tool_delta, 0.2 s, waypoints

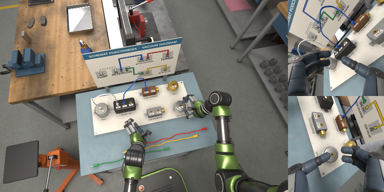R 229 923 358, -52 70 49, 6 -54 84, 23, tips 0 -21 130, 12 19 131, -12 20 130. L -57 913 256, -28 30 91, 56 82 -10, 23, tips 0 21 130, 12 -20 131, -12 -20 130. Base. Camera 1075, 0 91 41, 100 0 0

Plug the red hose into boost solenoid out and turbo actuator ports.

R454465485508478492499t500500500i500500500m500500500 L478532485473494523501t500500500i500500500m500500500 B500500500
